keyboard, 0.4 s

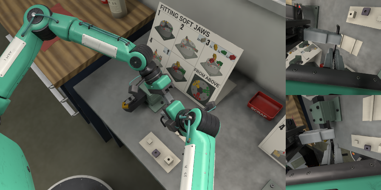R -24 752 386, -48 70 53, 46 71 -53, 6. L 5 754 415, 46 71 -53, -48 70 52, 5. Base. Camera 944, -11 84 53, 99 13 0

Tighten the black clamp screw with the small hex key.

R> d2 r3 s2 z18 L> a1 f1 w1 x5
